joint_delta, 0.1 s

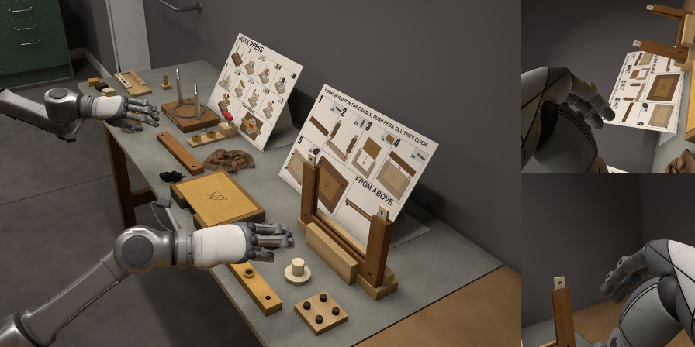R joints -7 15 5 121 -22 -39 76, 575 -443 214, 83 9 -54, 43 -73 53, 56, tips 13 15 134, 25 86 135, 7 87 136, -11 43 71. L joints 10 58 -46 119 -52 -21 62, 561 189 183, 82 -6 -56, -33 76 -56, 67, tips 11 -5 134, 25 -89 135, 7 -88 135, -11 -89 131. Torso joints 830. Base. Camera 212 -1024 791, 43 73 -53, 86 -51 0

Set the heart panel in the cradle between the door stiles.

R478522474509504548477501t500499500m500500500r500500500 L635560337517575466391481t502489500i500511500m500511500r500511500 B500500500
